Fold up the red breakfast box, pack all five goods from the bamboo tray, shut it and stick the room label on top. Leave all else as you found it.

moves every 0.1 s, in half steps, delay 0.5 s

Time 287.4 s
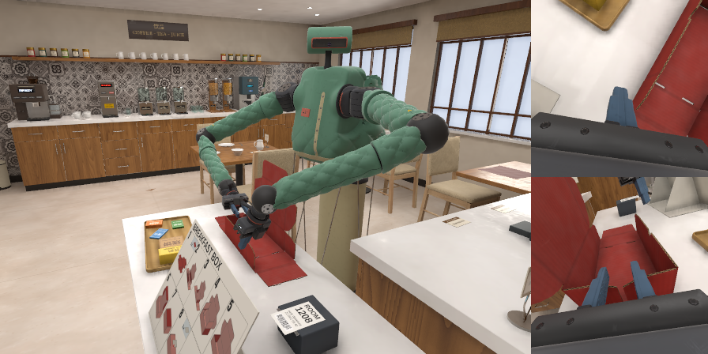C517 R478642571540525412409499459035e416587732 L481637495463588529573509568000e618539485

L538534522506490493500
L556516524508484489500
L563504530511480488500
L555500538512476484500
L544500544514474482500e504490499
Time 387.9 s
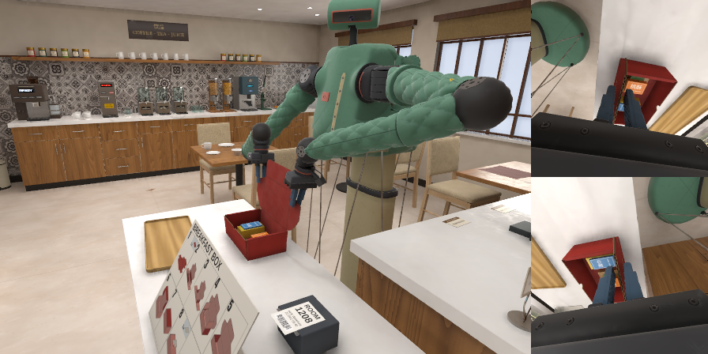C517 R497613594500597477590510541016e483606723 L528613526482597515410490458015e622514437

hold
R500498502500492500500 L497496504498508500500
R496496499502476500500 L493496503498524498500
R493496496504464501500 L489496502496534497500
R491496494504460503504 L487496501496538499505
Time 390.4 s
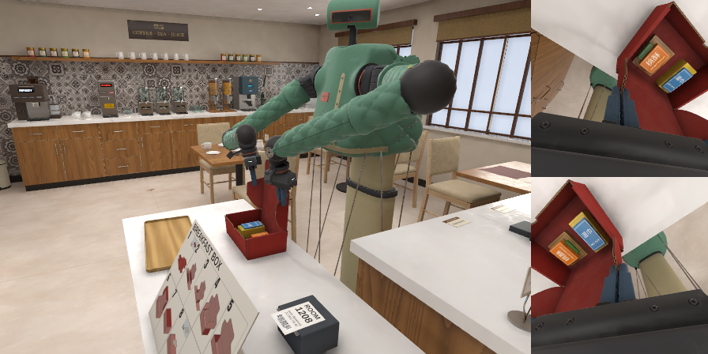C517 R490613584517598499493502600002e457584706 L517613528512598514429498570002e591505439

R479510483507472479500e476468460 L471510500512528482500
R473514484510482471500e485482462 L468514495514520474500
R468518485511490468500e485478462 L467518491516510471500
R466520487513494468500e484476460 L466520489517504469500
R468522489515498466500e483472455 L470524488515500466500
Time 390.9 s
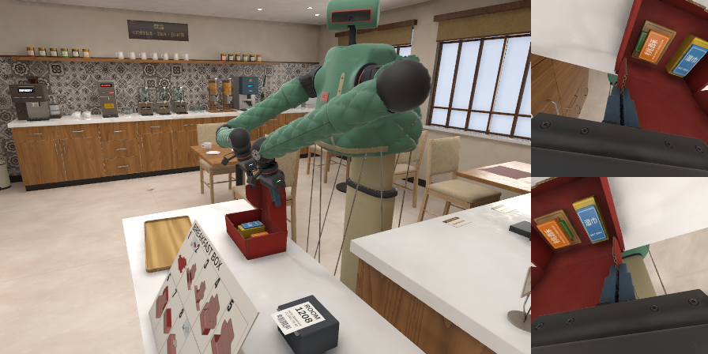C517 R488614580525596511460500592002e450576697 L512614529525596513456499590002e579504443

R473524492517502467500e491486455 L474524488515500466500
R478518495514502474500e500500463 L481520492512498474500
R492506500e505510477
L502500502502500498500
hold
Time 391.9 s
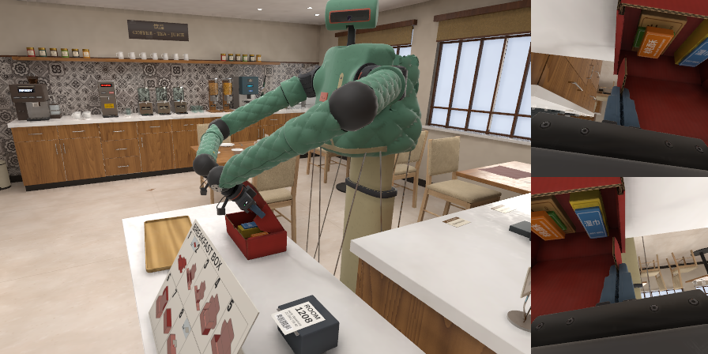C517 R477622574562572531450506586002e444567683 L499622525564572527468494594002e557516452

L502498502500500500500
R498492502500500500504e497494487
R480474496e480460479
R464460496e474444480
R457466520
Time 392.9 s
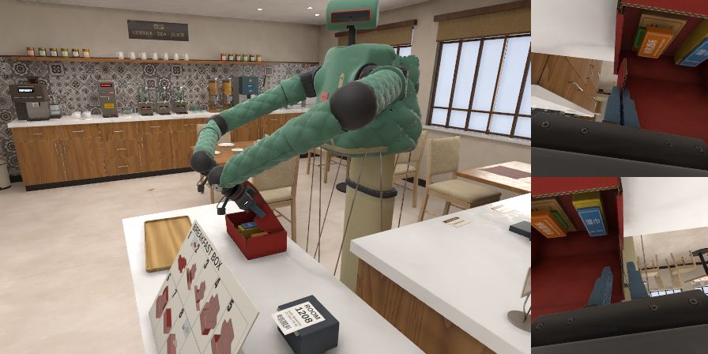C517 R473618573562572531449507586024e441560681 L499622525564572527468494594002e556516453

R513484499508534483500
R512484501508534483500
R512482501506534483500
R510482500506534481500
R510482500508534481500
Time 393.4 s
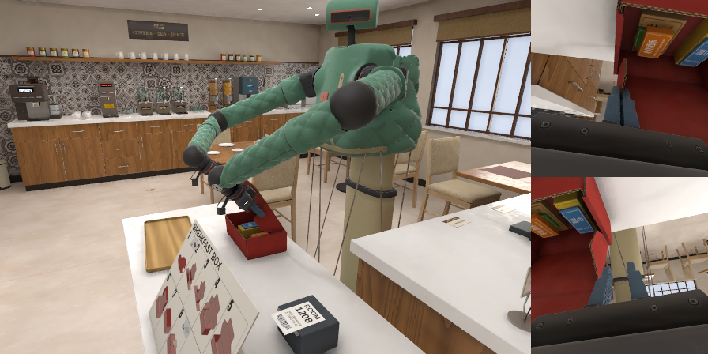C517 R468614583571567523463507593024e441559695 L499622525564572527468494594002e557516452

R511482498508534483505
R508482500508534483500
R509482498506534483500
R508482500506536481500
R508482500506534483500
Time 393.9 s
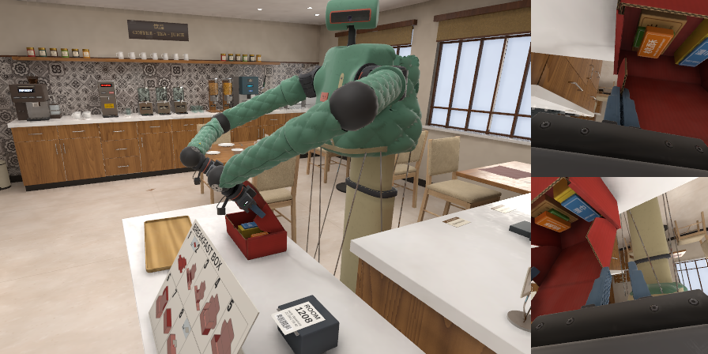C517 R470610582584554504493504600028e444562705 L499622525564572527468494594002e557516452

R506482499508534483500
R507482497508534483504
R506484499508536481500
R507482497506534481500
R504484499506534483500
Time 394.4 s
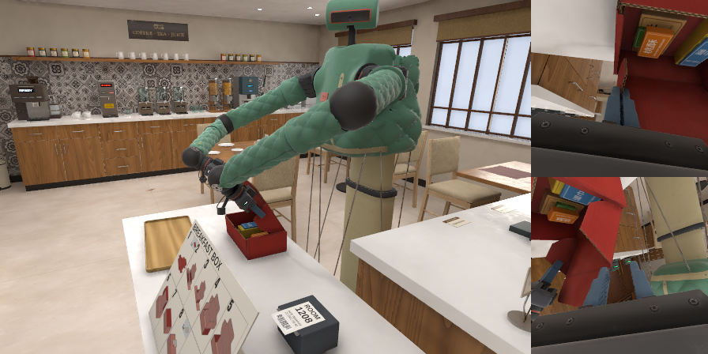C517 R472606581589541480524496597033e448565716 L499622525564572527468494594002e557516452

R504484499508534483500
R504484499508534483500
R505482497506534483508
R504482499506534483500
R502484500508534483500
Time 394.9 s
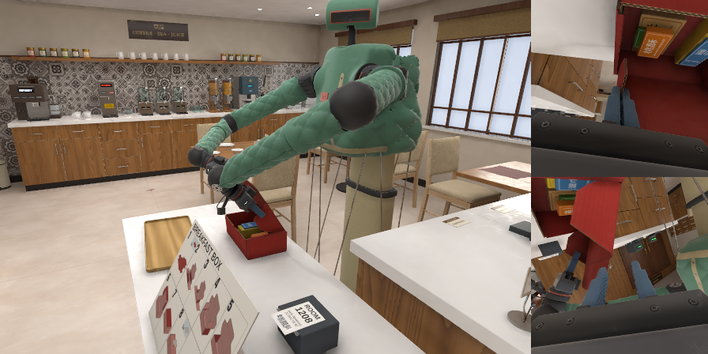C517 R473602581585529455550484585037e454566728 L499622525564572527468494594002e556516452

R502486500508534483500
R502486500506536481500
R502484498506534483500
R502486500507530485500
R502490500504520491500
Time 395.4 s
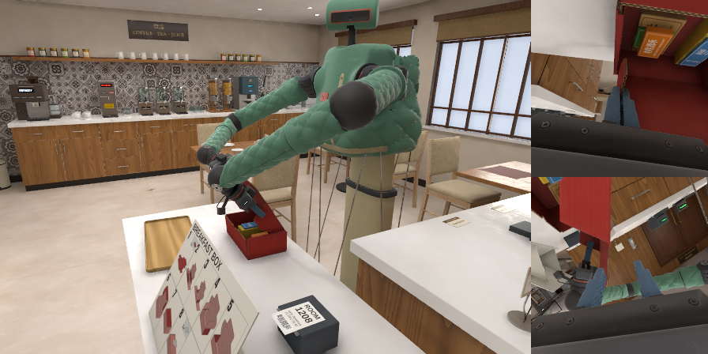C517 R474599580571520433570470565045e459566740 L499622525564572527468494594002e556516453

hold
hold
hold
hold
R504498499
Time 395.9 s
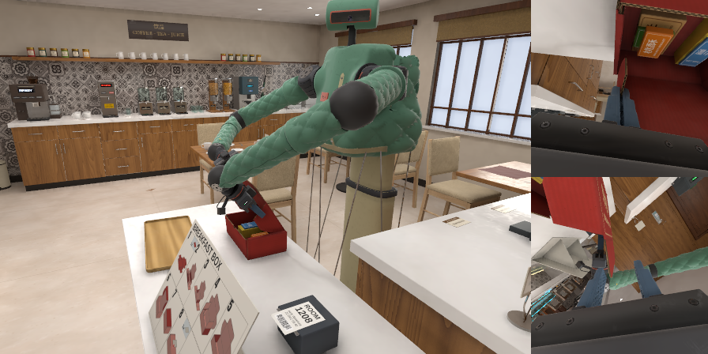C517 R474595580551516416580455540045e464564750 L499622525564572527468494594002e556516453

R505496497
R505496497
hold
hold
R505506477503500495500
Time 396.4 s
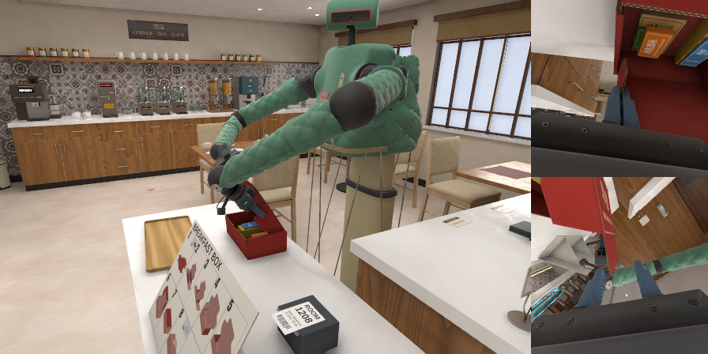C517 R474595580548516414581453536045e465564751 L499622525564572527468494594002e556516453

R508512455504500489495
R508516442505500487500
R507514448506500489500
R505508468
R504500489
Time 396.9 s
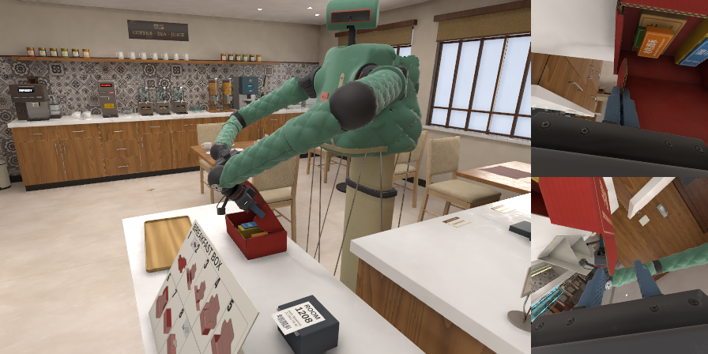C517 R474595580548516414581453536045e465564751 L499622525564572527468494594002e556516453

R504496501500502500500
R504496503500502498495
R502498502500500500500
R502498500500500500495
R502498498500500500500
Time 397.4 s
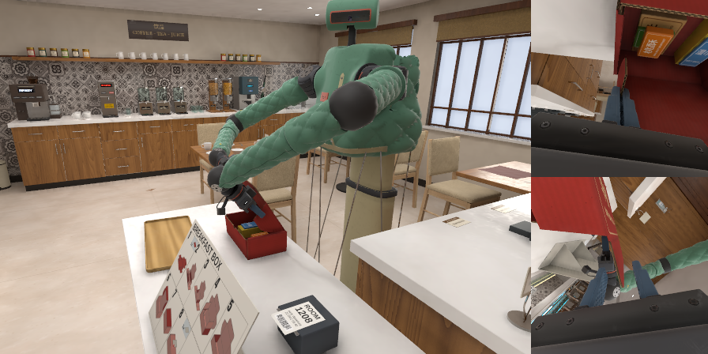C517 R475599568550515415576445535040e460568740 L499622525565572527468494594002e556516453

R502498498500500500495
hold
R504496501500500500495
hold
R502498500500500500495 L504498501500500502518
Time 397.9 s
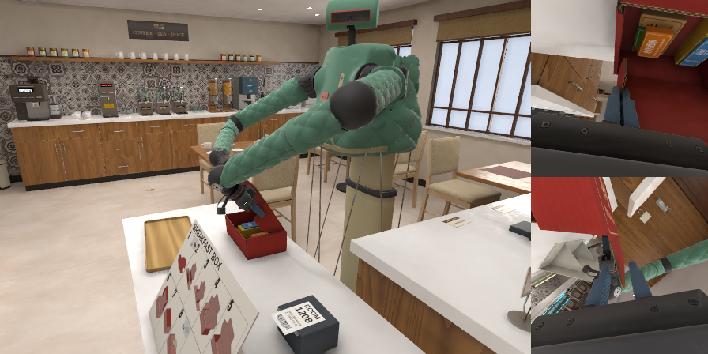C517 R475599568549515414576444534030e460568740 L499622525564572527468494594002e556516453

R502498500 L507494504499502504500
R502498500500500500495 L507490506498502508521
L493472496
R502496500500500502497 L479456483e491480504
L487460463e500480498
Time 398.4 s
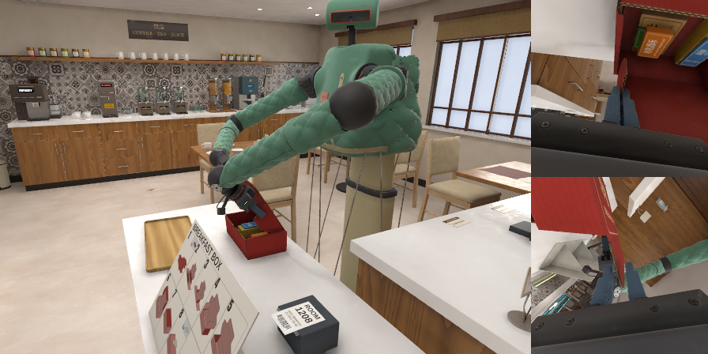C517 R475599568549514414576444534020e460568740 L499622525564572527468494594002e556516453

R502498500500500500497 L510474445e519482490
L528486434e534494483
R504500499502500498500 L530482437500504502509
R497506495507500485500 L527486459502512511500
R489514494514500472500 L518482481504522519511
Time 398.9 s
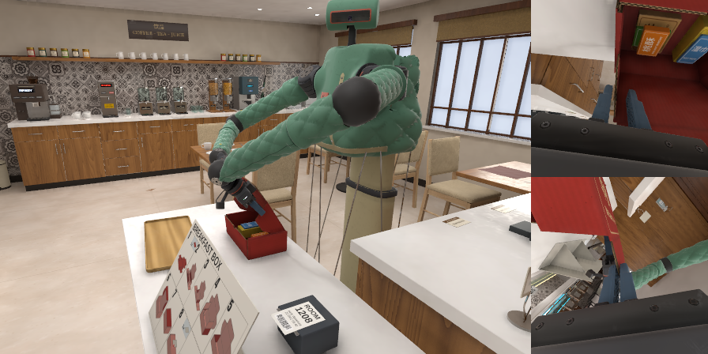C517 R475599568549514414576444534005e460568740 L497617524562574525469494595023e558513452

R486520491517500467504 L508482502505528524500
R483522492518500463500 L501484513505530524508
R485522493518500463500 L498484520505528524500
R487524493518500461500 L497484522505528524507
R491522494518500463500 L499484522505528524500
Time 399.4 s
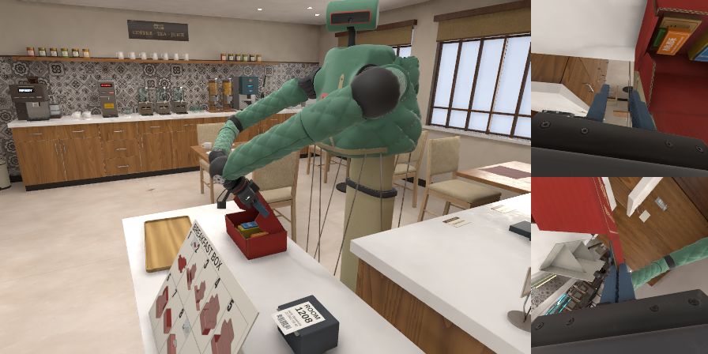C517 R474599568550513415573440533002e460569739 L502612510560576524472492596032e568508447

R491524494520500461500 L499484522505530524508
R493524494520498461500 L499484522505530524500
R491526494518498461500 L497486524505530524508e498492500
R491526494518498463500e497510467 L497488526503530523500
R493526494518498463500 L494490527503530523507
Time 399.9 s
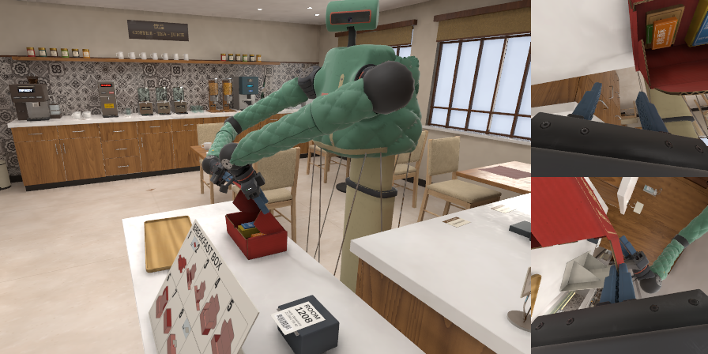C517 R469604566554509416550417523002e458570734 L502609512548587514500484599055e573505445

R495526495518498463500 L494494529504530521500
R495520497518500463500 L490490529504530521507e489494504
R496518499518500463500 L489496532502530519500e483496505
R496520499518500463500e487500473 L489498534500532518507
R498520500518500463500e476484470 L486502536500532518500
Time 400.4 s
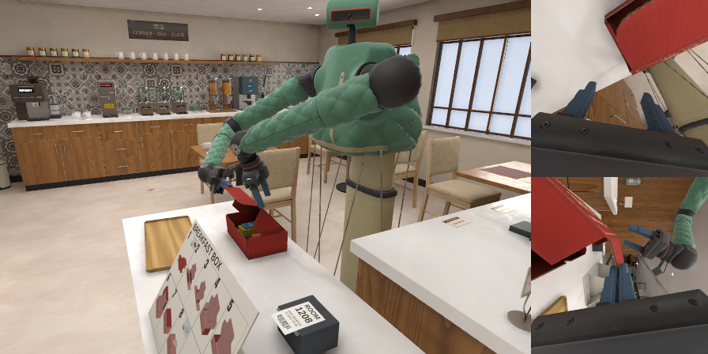C517 R466610564556503417519402509002e457571729 L501605518531595507530483594071e576502444

R500518500518500461500e469470465 L482504539498534518506
R502516500518500463500e467466462 L481510541497534516500
R504516501518500463500e469466463 L481514543497534516506
R506516501518498463500e470468459 L481514543495532515500
R508514502518498463500e472468459 L480512545495534515506
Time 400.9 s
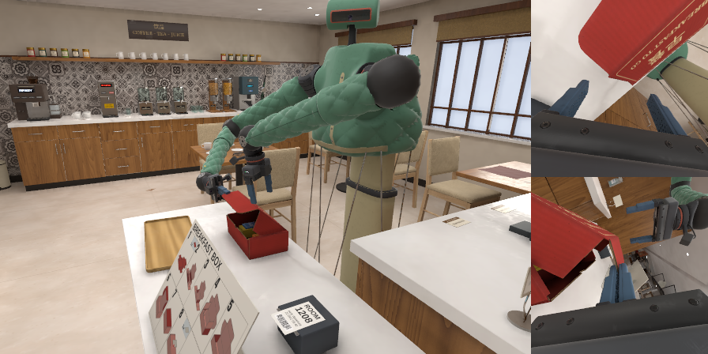C517 R464617563556497417486401494002e456573725 L498605526515599503558489581092e575502444

R509512504518500463500e472466459 L478514544495534515500
R509512504518500463500e472466457 L479522541495532513500
R509512504518500463500e473464455 L488554528496520509500
R509512504518500463500e475470452 L498586510
R510512502518500463500e480474457 L504590501
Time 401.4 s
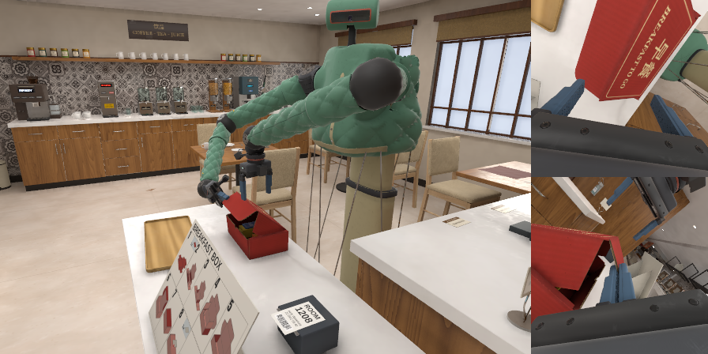C517 R464622563554491416454413480002e449564719 L492608536500600498580501560104e566504448

R510512502517500467500e478472448 L504570499502500500495
R508506502511500478500e482476457 L504538501502500498500
L508514502503500496500
L506498501500500498495
hold
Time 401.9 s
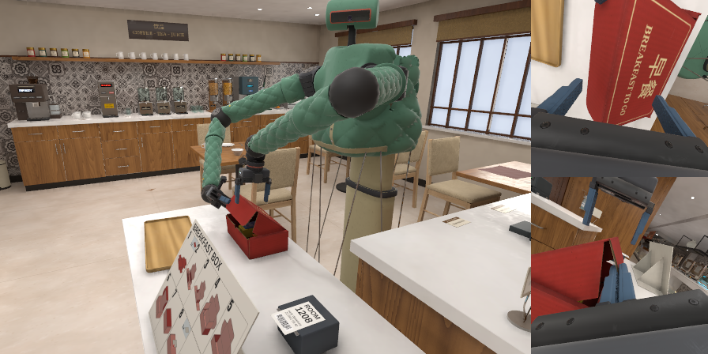C517 R466625564550486415429437468002e443555711 L488620545491599495591511541110e556510452

L504498503500500500495
hold
L502500500500500500495
hold
hold
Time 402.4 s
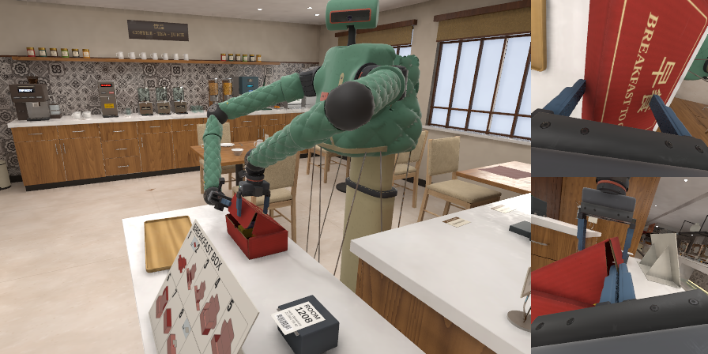C517 R467628565548484414420452464002e440550706 L489630545492600497591508541100e555516454

R502498500500500500500
hold
hold
hold
R502496500500500500500
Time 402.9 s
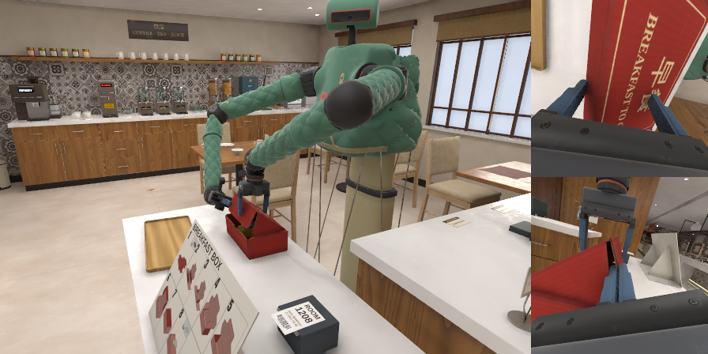C517 R467627565548484414419453464002e440550705 L489629545493600496591508541095e554516454

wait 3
R502496500500500502515
R502496500499500504506
R500496500497500504507
L500500500500500502500
R499498504e497498485
R488502526e495488495
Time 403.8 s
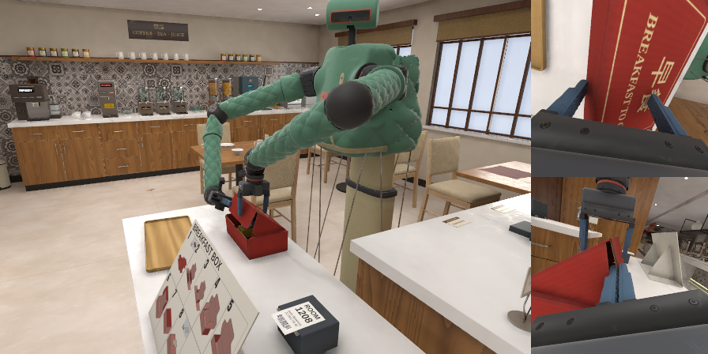C517 R467627565548484414419454463002e440550705 L489629545493600496591508541094e555516454

R483508550502500500500e496482509
R505518564511502496500e497478522
R537524565522502490497e497472524
R563528560530504486500e497474522
R575530553532506486500e498478518
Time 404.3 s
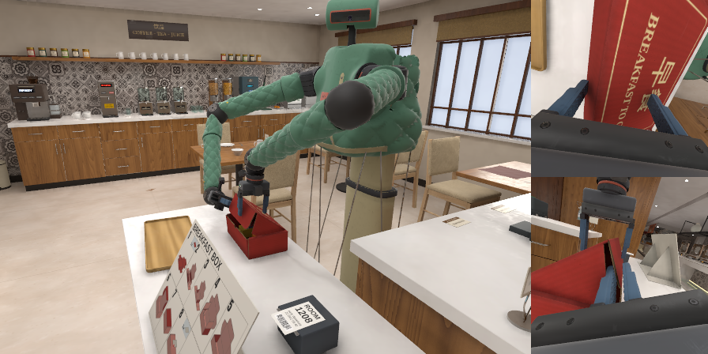C517 R466627566549484414420453464012e439549705 L489629545493600497591508541093e555516454

R581532552534506485500e500484518
R581532552534504485497e502488519
R583532554534504485500e504492519
R579532549533506487500e506498520
R583530532532506486500e506510511
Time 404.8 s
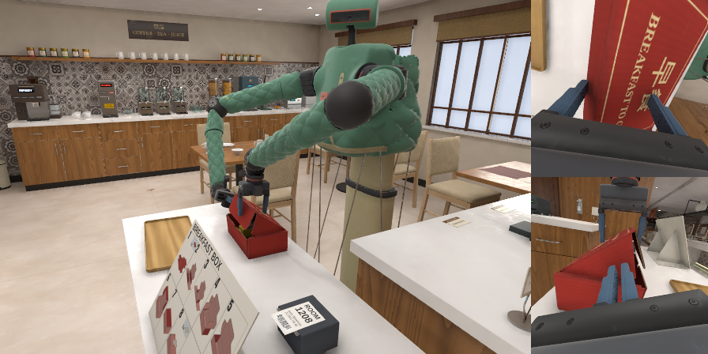C517 R473633581545495411416465459007e439542713 L489629545493600496591508541093e555516454

R584528510529504488500
R571516464518502492500
R553506425509500496500
R535500409
R519498418
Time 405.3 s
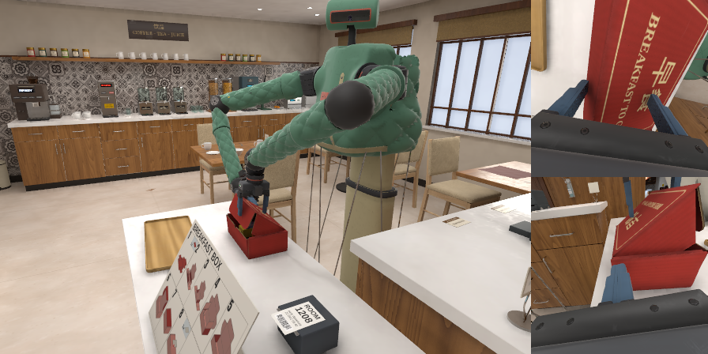C517 R493642594541516410410490457000e441539721 L489629545493600497591508541093e555516454

R504496444
R492496472
R490496490 L506502501500500500500
L507502504500500498495
L507502506501500496500
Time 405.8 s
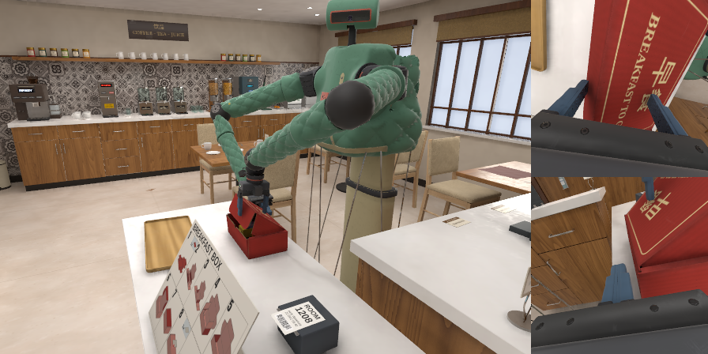C517 R507646580541524412409500458000e442550716 L489629545493600497591508541093e555516454

L507502506503500496500
L507502506503498496500
L509504506503498495495
L505510503507500487500
L502516500510500480500
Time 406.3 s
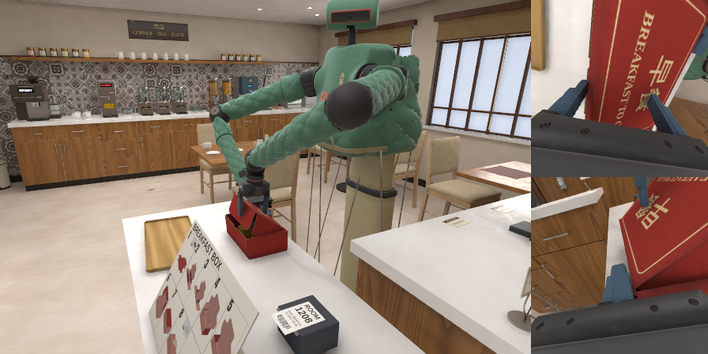C517 R506646575541524412409500458000e442552711 L489630545493600497591508541091e555516454

L500520500511500476500
L498520500511500478500
L498522500511500478500
L498522500511500478503
L498520500508500479500
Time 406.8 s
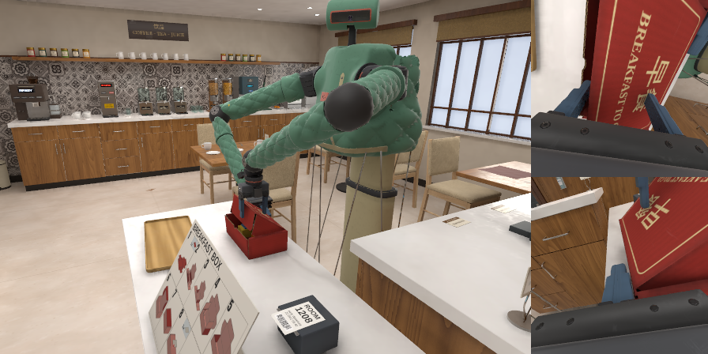C517 R506646575541524412409500458000e441552710 L489631545500600500591500542084e554517454

L498520498508500483500
hold
L502506500502500498500
hold
hold
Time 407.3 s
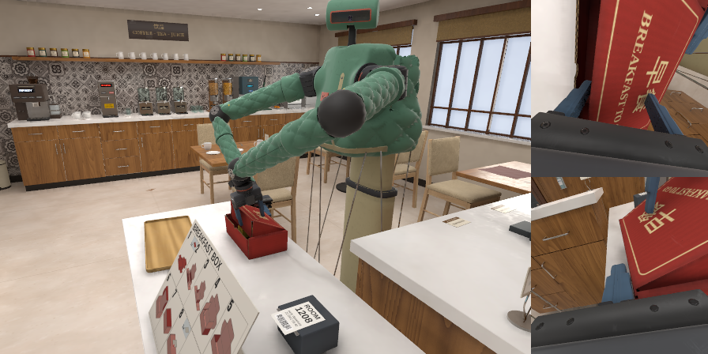C517 R506646575541524412409500458000e441552710 L488637545521597510588477541088e550521456

L502500500
hold
hold
L498496500493500515507e493488503
L493492496486500530514
L491488496482500537500
